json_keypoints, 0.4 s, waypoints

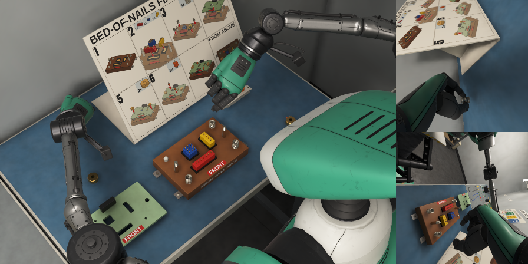R 464 -159 142, 41 19 -89, -35 94 4, 21, tips 15 22 124, 15 73 125, 6 43 74, -10 40 66, -21 39 59. L 740 91 39, 54 16 -82, -32 95 -3, 3, tips 15 -33 124, 16 -58 125, 7 -44 65, -10 -41 57, -22 -41 52. Camera -102 498 1156, 42 -43 -80, -73 -68 -1
{"right": {"points": [415.0, -182.4, 248.8, 471.4, -178.3, 140.9, 456.9, -139.9, 142.7], "thumb": [15.2, 21.8, 124.4], "index": [14.9, 72.8, 125.2], "middle": [5.9, 43.0, 73.9], "ring": [-10.1, 40.0, 65.8], "little": [-21.2, 39.3, 59.2]}, "left": {"points": [674.7, 71.2, 138.0, 736.3, 101.6, 38.9, 743.7, 79.7, 39.5], "thumb": [15.0, -32.6, 124.3], "index": [16.4, -57.8, 125.4], "middle": [6.8, -43.6, 64.9], "ring": [-9.9, -41.1, 57.1], "little": [-21.7, -41.0, 51.7]}}

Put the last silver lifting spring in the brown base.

{"right": {"points": [414.2, -182.2, 248.4, 470.6, -178.1, 140.5, 456.2, -139.7, 142.3], "thumb": [15.2, 21.9, 124.4], "index": [14.7, 72.3, 125.1], "middle": [5.7, 43.5, 73.7], "ring": [-10.2, 40.8, 65.2], "little": [-21.2, 39.0, 58.6]}, "left": {"points": [588.6, 70.9, 168.0, 652.4, 95.0, 68.8, 657.3, 75.7, 69.3], "thumb": [16.8, -44.6, 120.2], "index": [17.9, -46.4, 121.4], "middle": [6.8, -44.6, 63.1], "ring": [-9.9, -41.7, 56.4], "little": [-21.4, -41.0, 51.6]}}
